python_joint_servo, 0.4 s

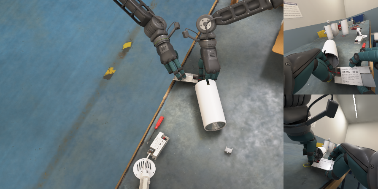R joints 38 8 -94 69 -73 -33 145, 470 200 35, 35 65 -67, 70 29 65, 34, tips 14 22 124, 24 71 125, 6 71 125, -10 43 56. L joints 20 54 -68 110 -15 -74 128, 464 284 22, 37 -7 -93, -67 -71 -21, 2, tips 14 -35 123, 15 -61 126, 7 -44 74, -10 -40 66. Torso joints 409. Base. Camera 1242 498 1352, -42 -27 -87, -42 90 -8
right.servo_j([0.655, 0.135, -1.644, 1.204, -1.282, -0.575, 2.530])
right.gripper.move(0.034)
right.move_thumb(0.014, 0.022, 0.124)
right.move_index(0.024, 0.071, 0.125)
right.move_middle(0.006, 0.071, 0.125)
right.move_ring(-0.010, 0.043, 0.056)
left.servo_j([0.349, 0.938, -1.195, 1.911, -0.269, -1.288, 2.233])
left.gripper.move(0.002)
left.move_thumb(0.014, -0.035, 0.123)
left.move_index(0.015, -0.061, 0.126)
left.move_middle(0.007, -0.044, 0.074)
left.move_ring(-0.010, -0.040, 0.066)
torso.move(0.409)
base.move(0.000, 0.000, 0.000)

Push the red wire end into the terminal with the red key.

right.servo_j([0.655, 0.130, -1.645, 1.200, -1.283, -0.575, 2.531])
right.gripper.move(0.019)
right.move_thumb(0.018, 0.049, 0.116)
right.move_index(0.023, 0.057, 0.122)
right.move_middle(0.005, 0.059, 0.121)
left.servo_j([0.349, 0.943, -1.211, 1.917, -0.307, -1.275, 2.215])
left.gripper.move(0.000)
left.move_thumb(0.016, -0.043, 0.122)
left.move_index(0.016, -0.054, 0.123)
left.move_middle(0.007, -0.044, 0.070)
left.move_ring(-0.010, -0.040, 0.062)
